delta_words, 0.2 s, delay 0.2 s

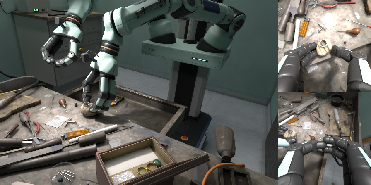R -296 257 693, -24 73 -64, -94 0 35, 0, tips 0 -6 155, 15 3 158, -15 3 158. L -139 342 577, -28 90 -34, -66 8 75, 45, tips 0 34 176, 15 -33 178, -15 -34 178. Camera 453, 3 45 89, 100 -6 0

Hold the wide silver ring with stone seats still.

R right 0t500494502i500504502m500504502 L up 4 close 15t500492498i500507499m500507499
